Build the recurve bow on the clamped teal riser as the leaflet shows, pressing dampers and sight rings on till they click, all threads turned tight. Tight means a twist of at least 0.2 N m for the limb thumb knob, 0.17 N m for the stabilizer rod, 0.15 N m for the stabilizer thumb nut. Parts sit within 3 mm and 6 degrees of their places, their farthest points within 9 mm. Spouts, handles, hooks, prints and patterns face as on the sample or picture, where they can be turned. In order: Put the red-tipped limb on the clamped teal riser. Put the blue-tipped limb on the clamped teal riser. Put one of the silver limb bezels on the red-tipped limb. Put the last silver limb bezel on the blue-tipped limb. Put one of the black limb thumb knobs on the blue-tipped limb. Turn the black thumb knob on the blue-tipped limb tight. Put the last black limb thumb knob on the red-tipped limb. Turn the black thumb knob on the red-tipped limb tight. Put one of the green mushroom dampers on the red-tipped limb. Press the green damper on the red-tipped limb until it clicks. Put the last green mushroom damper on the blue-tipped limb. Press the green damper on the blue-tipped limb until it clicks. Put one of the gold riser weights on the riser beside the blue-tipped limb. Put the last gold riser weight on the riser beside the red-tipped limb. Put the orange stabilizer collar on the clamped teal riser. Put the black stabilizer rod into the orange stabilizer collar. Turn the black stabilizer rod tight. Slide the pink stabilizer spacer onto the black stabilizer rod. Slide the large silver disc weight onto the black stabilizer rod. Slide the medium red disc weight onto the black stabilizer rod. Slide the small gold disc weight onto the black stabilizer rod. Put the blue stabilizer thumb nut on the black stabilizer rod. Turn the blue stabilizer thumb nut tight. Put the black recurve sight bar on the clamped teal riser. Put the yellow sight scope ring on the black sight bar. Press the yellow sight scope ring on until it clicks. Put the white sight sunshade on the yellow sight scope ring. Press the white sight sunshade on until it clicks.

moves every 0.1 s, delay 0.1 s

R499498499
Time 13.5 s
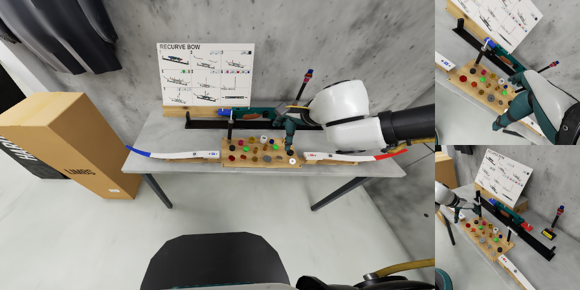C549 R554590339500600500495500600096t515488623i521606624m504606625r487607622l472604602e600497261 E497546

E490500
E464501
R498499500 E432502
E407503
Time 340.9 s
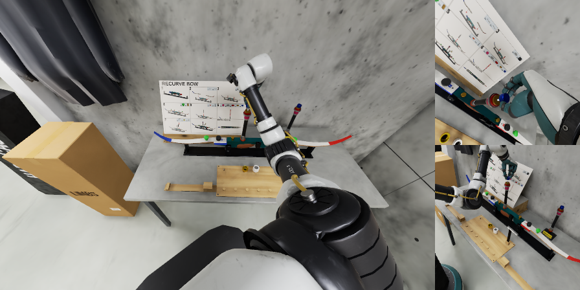C547 R538597411515599497493504600017t515530624i524563625m506562625r490543556l478542551e553596327 E466547

Rm500494497
hold
hold
hold
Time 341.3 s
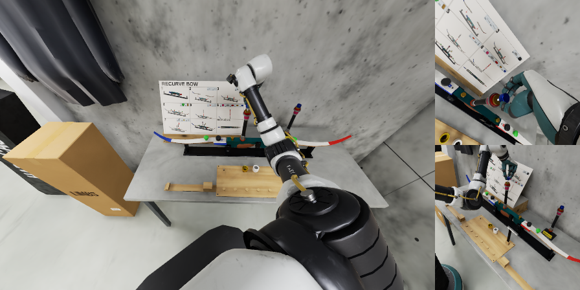C547 R537597411514599498493503600017t515530624i524562625m506563625r490543556l478542551e553596327 E466547

hold
R500498497
hold
hold
hold
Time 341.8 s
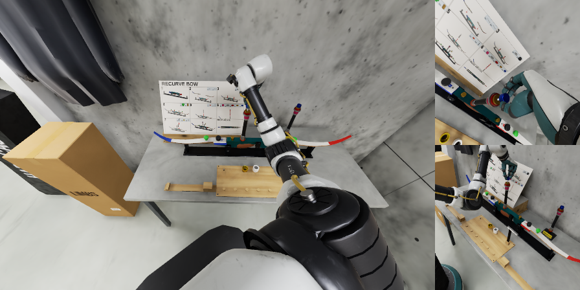C547 R537597410514599498493503600017t515530624i524562625m506563625r490543556l478542551e554596327 E466547

R500501499
R500504499
R500505499
R500505498
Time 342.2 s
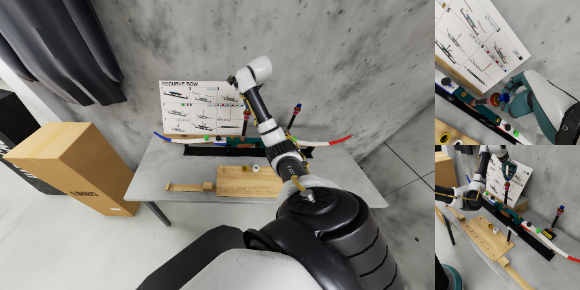C547 R537599411514599498493503600017t515530624i524562625m506563625r490543556l478542551e554597327 E466547

R500504498
R499504498
hold
hold
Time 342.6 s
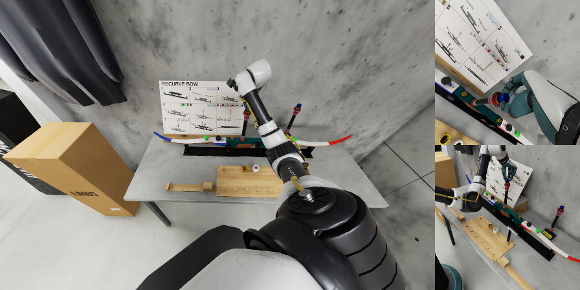C547 R537601410514599497493503600017t515531624i524562625m506563625r490543556l478542551e555598326 E466547

hold
R499498499500508500500t499512497m500493498
R499498499500518500500t499514496i499495498m500492497
R499498500500529500500
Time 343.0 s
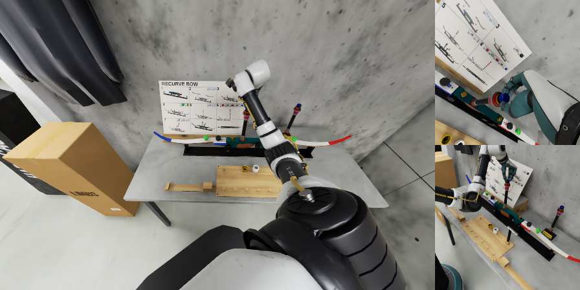C547 R537601411514599497501503600017t514530624i524562625m506563625r490543556l478542551e553598326 E466547

R500498500500537500500t501514496
R500498500500541499500t502515495i499495499m500491496
R500498500500540499500t503517495i499494499m500490496
R500498499500533499500t503519493i499493498m500489495
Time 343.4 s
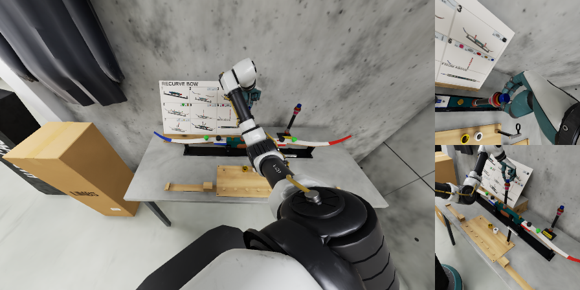C547 R538601411510599490550504586017t513531624i524562625m506563625r490543556l478542551e538598329 E466547

R500498499500525500500t502516495i499495498m500491496
R500498498500514500500t501505499i500498499m500497499
Rt500499500i500501500m499501500
Rt500497500i500503500m499503500
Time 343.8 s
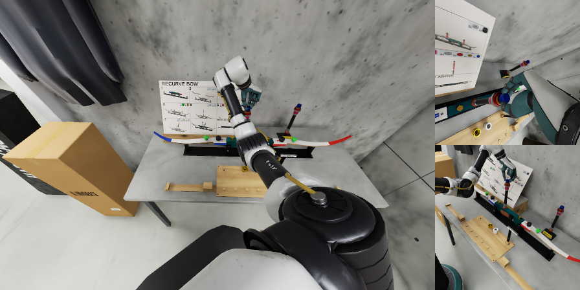C547 R538601411507599488574503568018t513530624i524562625m507564625r490543556l478542551e529593332 E466547

Rt500495500i500505500m500504500
Rt501492500i500509500m500508500r500498503l500499504
Rt501494501m500506500r500497504l500499503
Rm500503500r500498506l501498505
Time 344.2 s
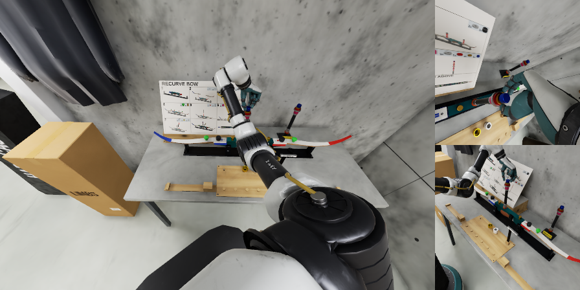C547 R538601411507599487574503568032t513523624i524570625m506571625r490542558l478541553e529593332 E466547

Rt501499500l500500503
R501498498504500502500r500500502l500501503
R501498497507500504500r500500502l500500502
R501499496509500505500r500500502
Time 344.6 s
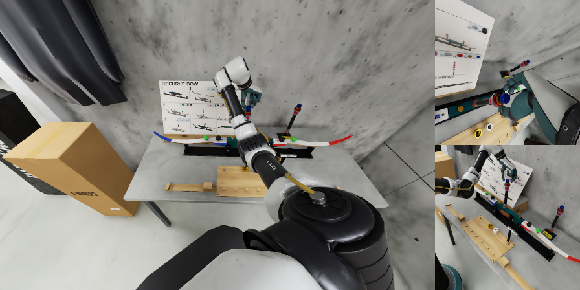C547 R538602411505599491573503568036t514522624i524572625m506572625r490540563l478541557e530594331 E466547

R501499496508500504500t501502500i500498501m500498500r500500503l501499502
R500499497505500503500t501506499i499499500m500497499
R499498498t500502500i500498500m500498500
Rt500507499i499497499m500496499r500500499
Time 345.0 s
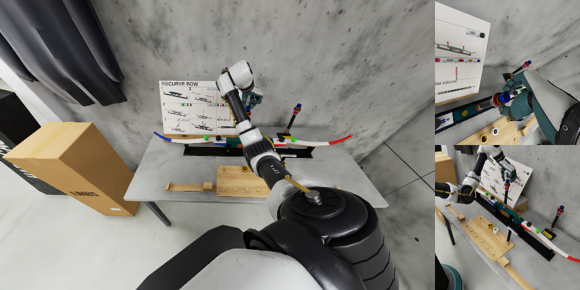C547 R538602411500600500573500568030t515525624i524571625m506570625r490540566l479539559e535598329 E466547

R501498498t500498500i500501500m500501500r500500501
R511498495i500500501m500501500r500500501
R518498494i500500501
R509498505i500499500
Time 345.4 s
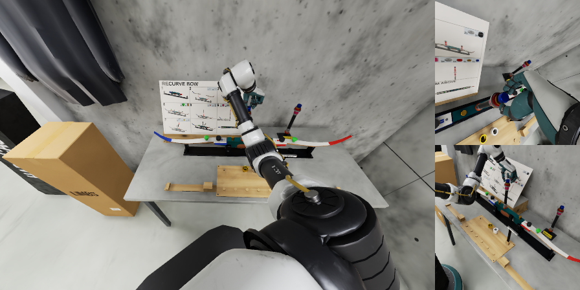C547 R541602410500600500573500568031t515524624i524570626m506570625r490540566l479539559e537599328 E466547

R492498517501499500500
R477498516501497500500
R471498507t506506500
R480499491500498499500t505507500
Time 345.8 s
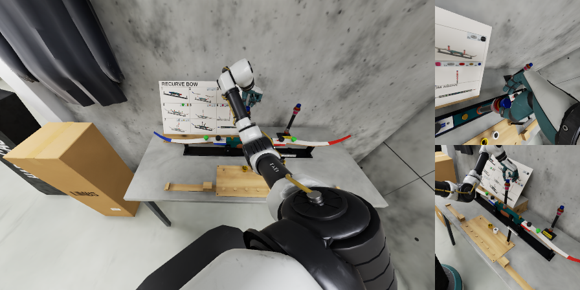C547 R535602415500600500572500570033t514522624i523570625m506570625r490540566l479539559e532596331 E466547

R494499477500497500500t501502500
R513498473500497500500
R525498477500498500500
R526498491499498500500m499491498
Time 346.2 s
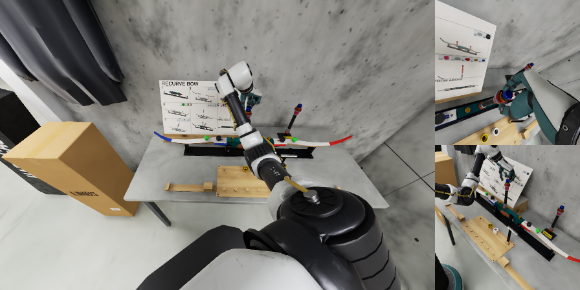C547 R537602407500600501569499572035t516524624i525573626m507575626r490540566l479539559e536601327 E466547

R518498506499498500500
R501498520500498500500m500500501
R485499525500498500500m500501501
R475499516500497500500
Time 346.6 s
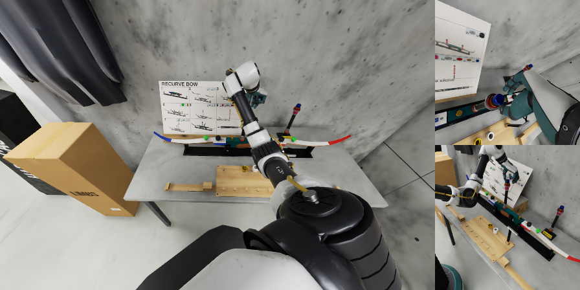C547 R541602412500600500567500574032t512522624i524570625m506569625r490540566l479539559e541599328 E466547

R472499505501497500500
R483499488t504505500
R497498476500498500500t501501500
R515498474500497500500
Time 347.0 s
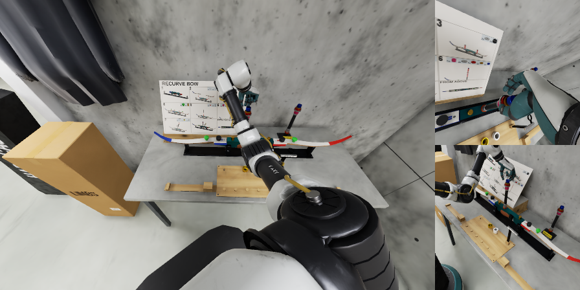C547 R534602411500600500564500577031t516524624i524570625m506570626r490540566l479539559e534598328 E466547

R526498480t499500500
R526498493500498500500m499491498
R518498508500498500500i499495499
R500498520500498500500m500500499
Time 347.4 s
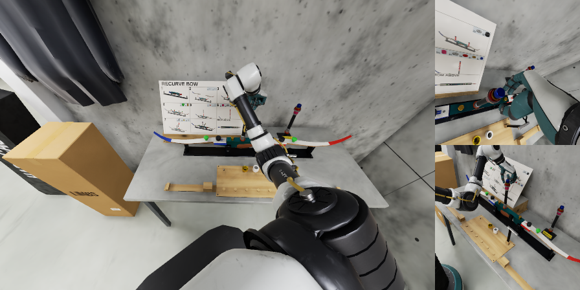C547 R542602407500600501561499579031t515524624i524570625m506569625r490540566l479539559e546602325 E466547

R484499523499498500500m500501500
R473499514500497500500
R472499503501497500500t506504500
R484499488t505505500
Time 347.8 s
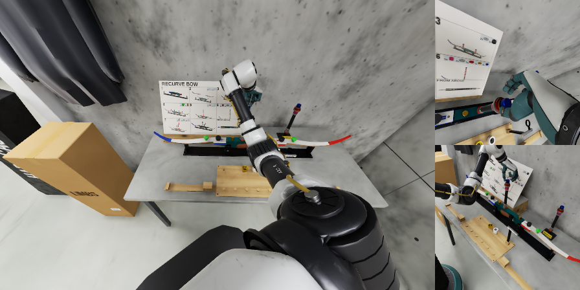C547 R536602414500600500558500581033t513522624i524569625m506570625r490540566l479539559e538598329 E466547

R499498476500498500500t501501500
R517498475500497500500
R527498481
R526498495500498500500m499491498
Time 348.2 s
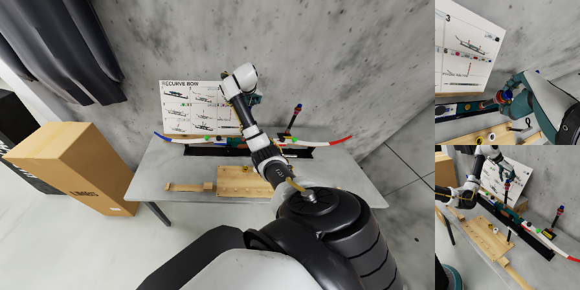C547 R537602407500600501555500583035t515524624i525573626m507575626r490540566l479539559e543602325 E466547

R517498510500498500500m500497499
R498498521500497500500
R482499522m500501500
R472499512500498500500
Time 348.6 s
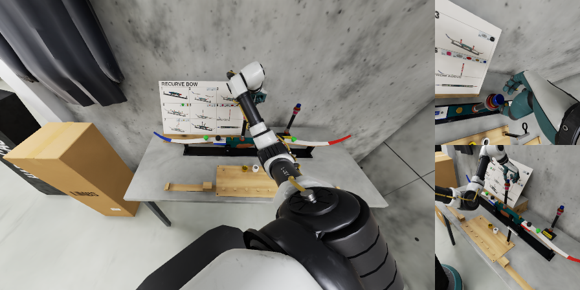C547 R541602413500600500553500585032t512522624i524570625m506569625r490540566l479539559e547599327 E466547

R471499500500497500500t506505500
R484499486t505506499
R501498476501498500500t501502500
R519498476501498500500
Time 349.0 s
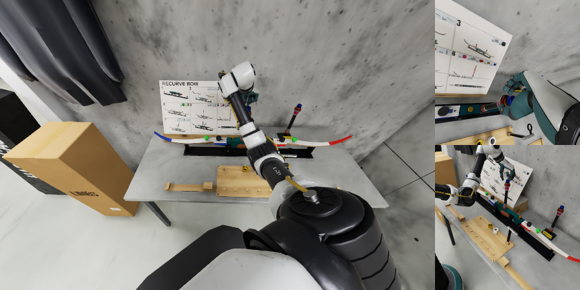C547 R533602411500600500550500587031t516524624i524570625m506570625r490540566l479539559e539600327 E466547

R529498484500497500500t499499500
R526498498m499492499
R516498511499498500500
R496498520499498500500m500499500
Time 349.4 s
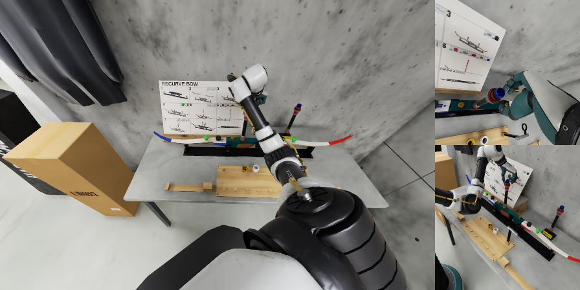C547 R542602408500600500547500588031t515524624i524570625m506570625r490540566l479539559e553601324 E466547

R481499521500497500500
R482499513m500501500
R491498506t506505500
Rt508509500
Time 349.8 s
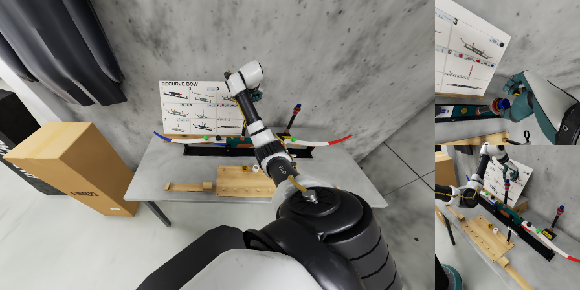C547 R538602415500600500544500590038t510516624i524570625m506570625r490540566l479539559e545599328 E466547

R501499501t506510499
Rt504511499
Rt502512499
Rt501512499
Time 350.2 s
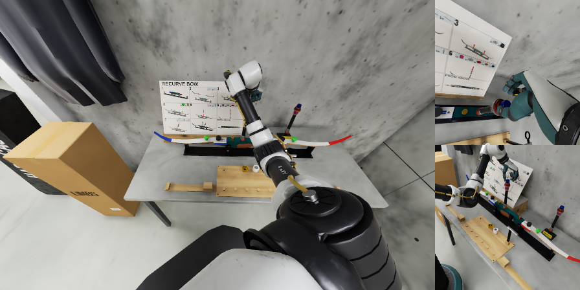C547 R538602415500600500544500590036t518519625i524570625m506570625r490540566l479539559e544598328 E466547

Rt499512498
R499498498t498510498
R490498495500499500500t496509498
R483498490500498500500
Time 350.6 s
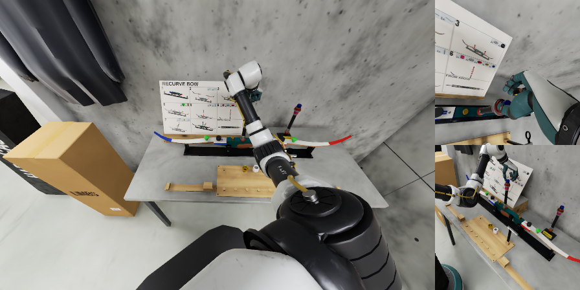C547 R537602415500600500544500590029t519526624i524570625m506570625r490540566l479539559e544599328 E466547

R490498481t497503499
R504498475500498499500t499495501
R520497479500497499500t500493501
R529498488500497500500t500494501m499495499
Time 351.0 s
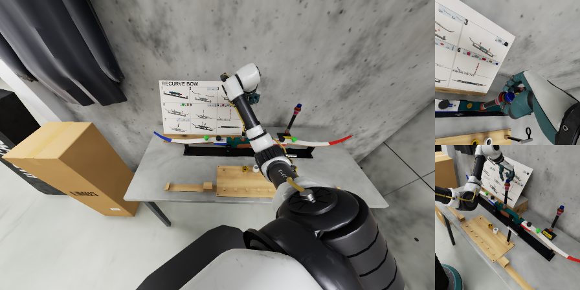C547 R535602408500600500541500591030t515528624i524570625m507577627r490540566l479539559e546602325 E466547

R525499502500498500500m499492498
R514499514500498500500
R493498520500498500500m500499500
R476498518500498500500m500501500
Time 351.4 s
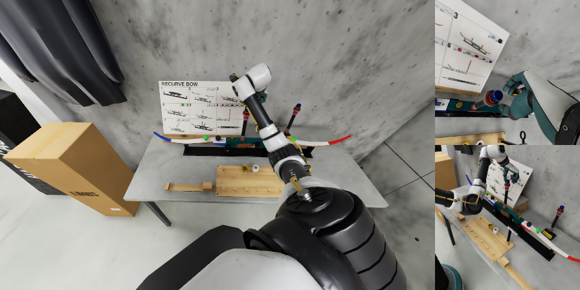C547 R542603411500600500538500593030t515524624i524570625m506569625r490540566l479539559e556599324 E466547

R469498506500497500500
R473499494
R490499483500498500500t504505499
R507499477500498500500t501501500
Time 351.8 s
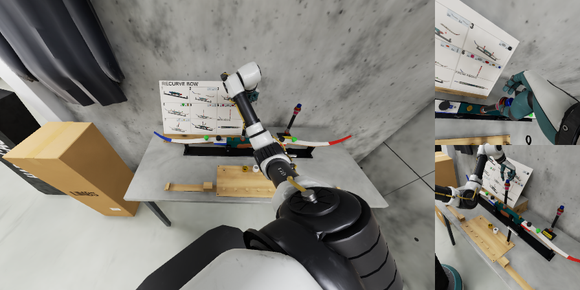C547 R533603412500600500535500594032t515523624i524570625m506570625r490540566l479539559e545600327 E466547

R524497481500498500500
R530498490500498500500
R524498504500497500500i499499500m499492499
R511498515i498495500m500497500
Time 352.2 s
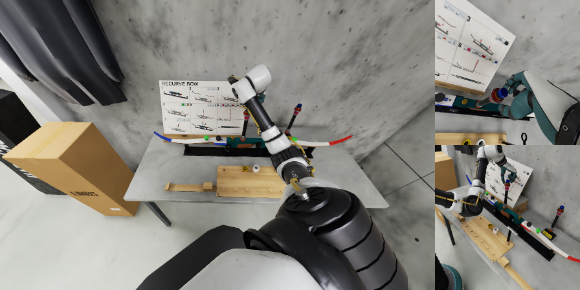C547 R541603407500600500531500595033t515524624i524572625m506571625r490540566l479539559e559600322 E466547

R491498520500498500500m500499500
R475499516500498500500m500501500
R469499503500497500500i501500500
R473499491500497500500t506505500
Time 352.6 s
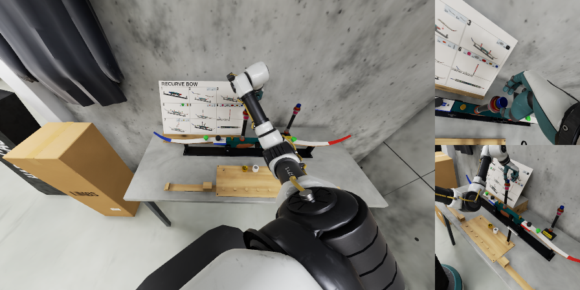C547 R537603414500600500528500596037t510518625i523569626m506569625r490540566l479539559e552599326 E466547

R491499482t504505500
R509499478500498500500t501502500
R525498483501497500500
R531498493500497500500t499499500
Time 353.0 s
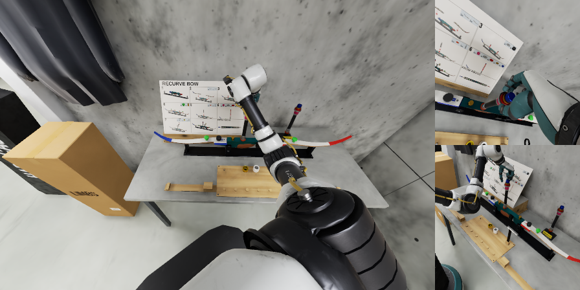C547 R537603407500600501524499597034t516524625i525571626m507576626r490540566l479539559e559600322 E466547

R524498506499498500500m499492499
R510498516499498500500i498495499m500498500
R488498519500498500500
R473498514501498500500
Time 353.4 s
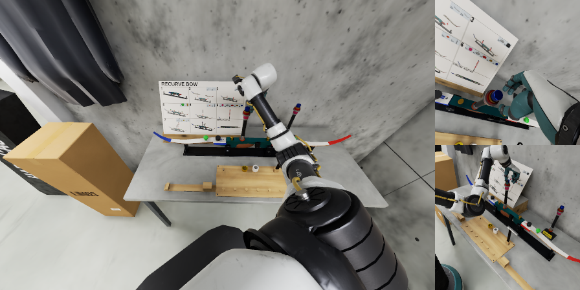C547 R541603413500600500520500598031t515524625i524569625m506569625r490540566l479539559e558597325 E466547

R469498501501498500500
R475498489501498500500t506505500
R493499480500498500500t504506499
R511499478500497500500t501502500
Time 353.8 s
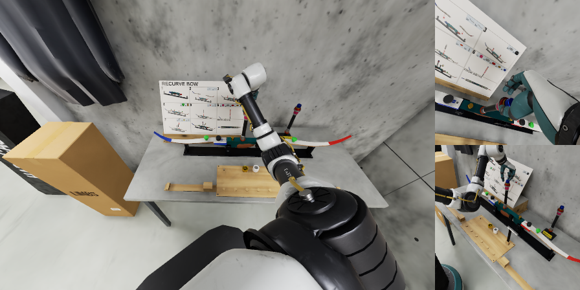C547 R533603411500600500518500598032t515523625i524569625m506569625r490540566l479539559e551600325 E466547

R526498485500497500500
R531499496499498500500
R524499508499498500500m499492498
R508498517500498500500m500498499
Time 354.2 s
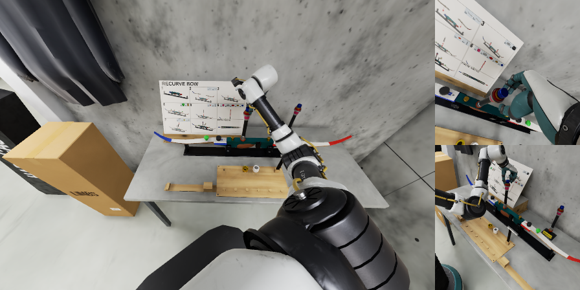C547 R543603409500600500513500599031t515524625i524571625m506570625r490540566l479539559e568596321 E466547

R487498518500498500500
R472498512500498500500m500501500
R469498498500498499500
R475499487501497500500
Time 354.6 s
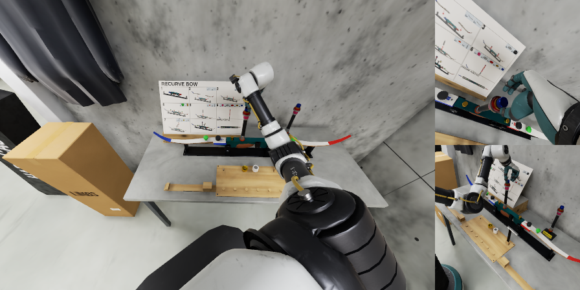C547 R537603414500600499511501599037t510518625i524570625m506570625r490540566l479539559e557597325 E466547

R495499480t504505499
R514499479500498500500t501501499
R527497487500497500500
R531498499
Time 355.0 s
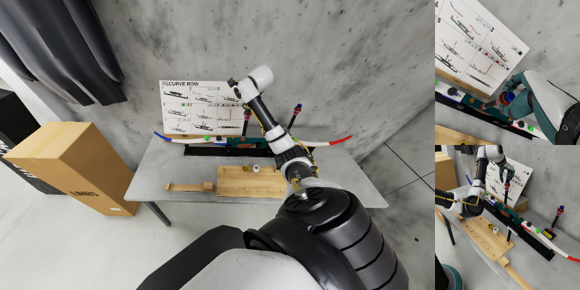C547 R536603407500600501507499600034t515524624i524570625m507577626r490540566l479539559e563599322 E466547

R522498511499498500500m499492499
R506499518499498500500m500497499
R485498517500497500500m500499500
R471498509t500500501m500501500
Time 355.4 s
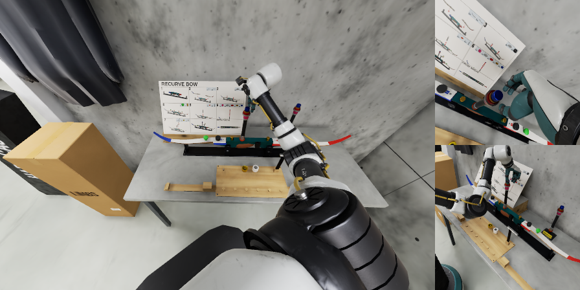C547 R542603413500600499503501600030t515524624i524570625m506569625r490540566l479539559e567594323 E466547

R470498495501498499500
R476499485501498500500
R496500480500498500500t504505499
R515499480500497500500t501501499
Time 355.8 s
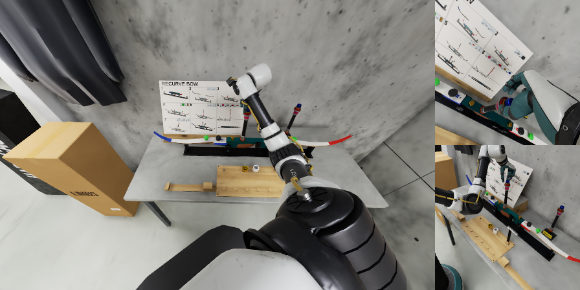C547 R533603409500600500500500600031t515524625i524570625m506570625r490540566l479539559e561599323 E466547

R528497490500497500500
R531498501500498500500t499499500
R521498513500499500500m499492499
R505498518500498500500m500497499
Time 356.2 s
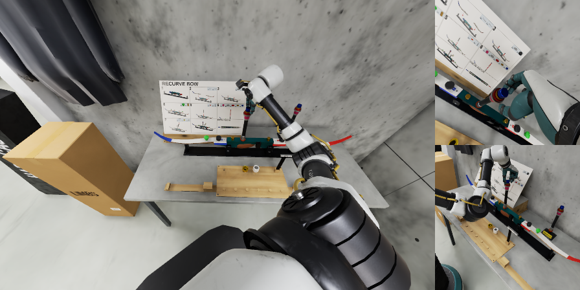C547 R542603409501600500496500600033t515524624i524572626m506571625r490540566l479539559e575592319 E466547

R483498516500497500500m500499500
R472498509m500501500
R478498503500499500500
Rt508505500
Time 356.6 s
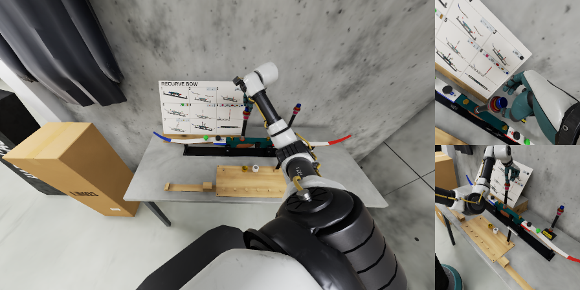C547 R537603414500600500493500600037t506518624i524570625m506569625r490540566l479539559e562595324 E466547

Rt511509500
Rt509512500
R499499501t506512499
R495499495500500499500t503512499
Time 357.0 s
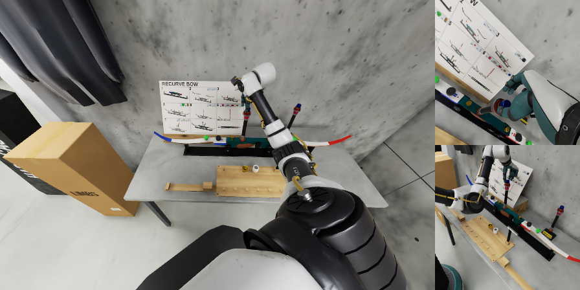C547 R535603415500600500493500600036t518519625i524570625m506570625r490540566l479539559e560596325 E466547

R489499486500499499500t500510498
R494499479500498500500t498506499
R508498478500497500500t497497500
R523497486500497500500t497494501
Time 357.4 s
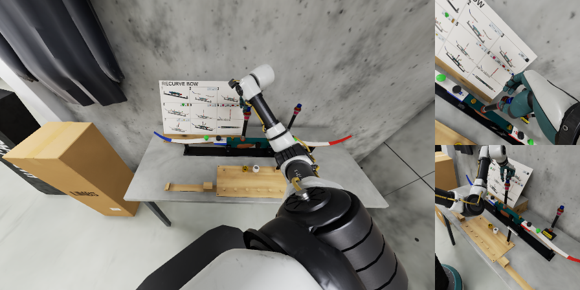C547 R533603409500600500491500600025t518530624i524570625m506570625r490540566l479539559e562598323 E466547

R530497498
R526498510500498500500m499492498
R515499519t499499500m500493498
R494498518500498500500m500499500
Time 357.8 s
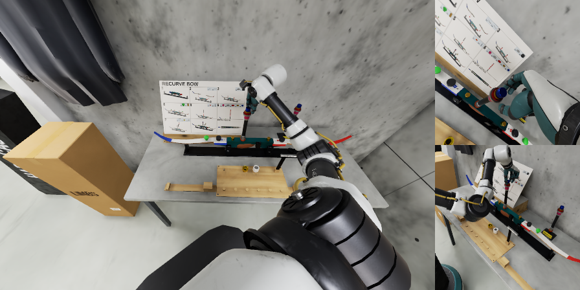C547 R543603410500600500487500599031t516524624i524571626m506570625r490540566l479539559e577590319 E466547

R474499510500498500500
R468498497500497500500
R473498484500497500500
R488498479501498500500t509506500
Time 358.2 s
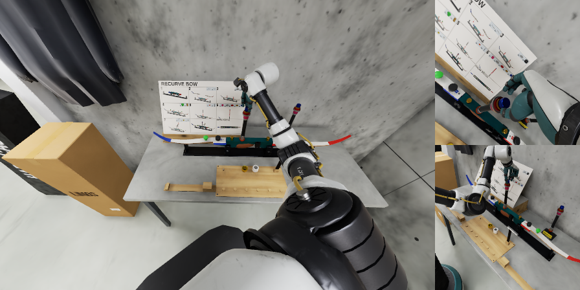C547 R534603412500600500483500599035t511520625i524570625m506569625r490540566l479539559e563595324 E466547

R509499480500498500500t503503500
R524499489500498500500t500501500
R531498501500498500500t499500500
R526498513500498500500m499493498
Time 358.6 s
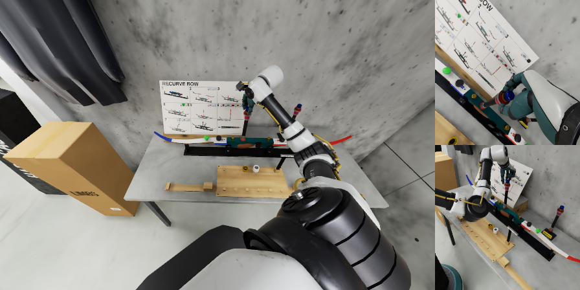C547 R540603408500600501479499598035t515524624i525573626m507575626r490540566l479539559e579589318 E466547

R513498520499498500500m500493498
R491498517m500499500
R473499508500498500500
R469498495501497499500
